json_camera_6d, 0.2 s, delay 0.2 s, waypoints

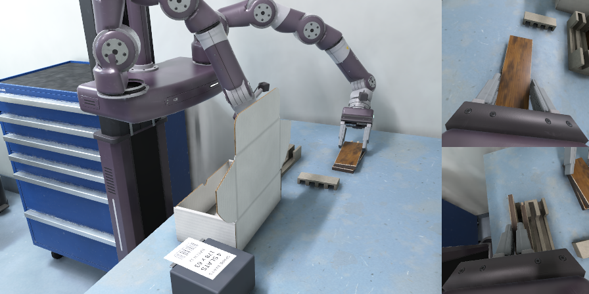R 125 -39 1271, 36 48 80, 86 17 -48, 11. L 420 -6 1327, -26 92 -30, -91 -12 40, 62. Base. Camera 571, -5 -92 -40
{"right": {"position": [0.125, -0.039, 1.271], "rotation": [0.368, -0.861, 0.351, 0.858, 0.169, -0.484], "gripper": 0.011}, "left": {"position": [0.420, -0.006, 1.327], "rotation": [-0.333, -0.377, -0.864, -0.906, -0.124, 0.404], "gripper": 0.062}, "base": [0.000, 0.000, 0.000]}

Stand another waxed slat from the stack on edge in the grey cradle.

{"right": {"position": [0.128, -0.032, 1.282], "rotation": [0.366, -0.863, 0.349, 0.856, 0.165, -0.489], "gripper": 0.000}, "left": {"position": [0.420, -0.008, 1.327], "rotation": [-0.340, -0.373, -0.863, -0.905, -0.120, 0.408], "gripper": 0.048}, "base": [0.000, 0.000, 0.000]}
